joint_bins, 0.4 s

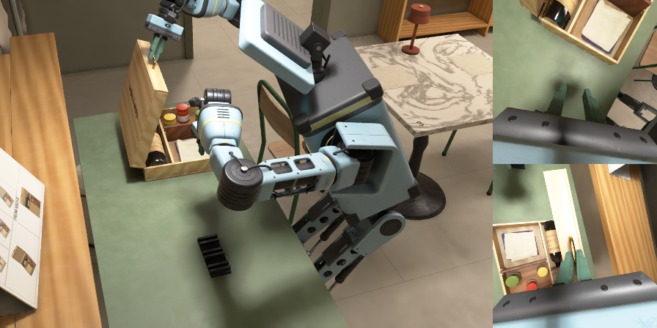R joints 145 59 -88 92 -69 78 113, 568 -292 371, 41 42 -81, 86 13 50, 8. L joints 125 23 -82 114 93 -82 25, 424 -4 202, 11 -26 -96, -92 -39 0, 32. Torso joints 390. Base. Camera 546 1307 1192, -14 -77 -62, -99 16 3

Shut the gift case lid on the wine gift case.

118 175 138 184 138 110 127 15 128 128 128 128 128 128 128 74 128 128 128 128
